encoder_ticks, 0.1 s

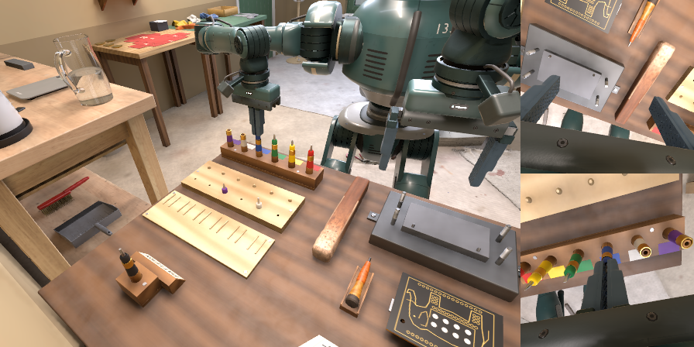R joints 91 85 -80 137 -82 97 65, 293 -311 107, 0 0 -100, -22 -98 0, 3. L joints 107 18 -88 82 -75 99 -114, 479 42 200, 0 0 -100, 0 -100 0, 110. Torso joints 305. Base. Camera 870 -54 455, -72 -32 -61, -37 93 -5
3082,3013,1133,3607,1113,3153,2790,3,3260,2249,1041,2980,1193,3169,746,110,305,0,0,2048

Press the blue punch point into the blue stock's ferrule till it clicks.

3070,3015,1125,3607,1099,3140,2786,0,3260,2247,1041,2977,1192,3170,745,110,305,0,0,2048
